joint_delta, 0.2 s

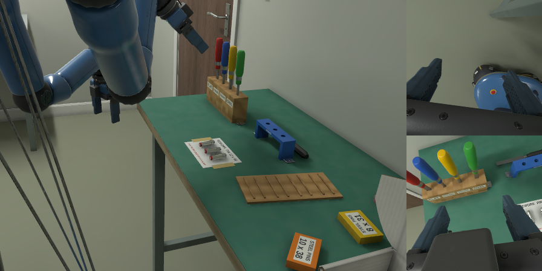R joints -43 39 95 -43 -109 48, 591 65 1072, 61 -31 -73, -48 -88 -2, 84. L joints 23 9 96 1 -103 159, 469 376 776, 4 0 -100, 2 -100 0, 94. Torso joints 640. Base. Camera -262 -765 1347, 66 61 -43, 70 -72 5

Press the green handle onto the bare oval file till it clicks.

R498508502507482497506 B500500500
